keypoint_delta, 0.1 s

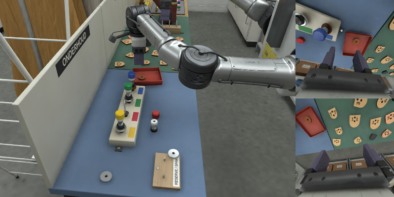R 86 366 1125, 0 100 0, 10 0 99, 94. L -32 466 878, 0 100 1, -7 -1 100, 51. Camera 608, 1 61 79, 100 -1 0

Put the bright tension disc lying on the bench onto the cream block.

R500500500 L489482449504501499502499498
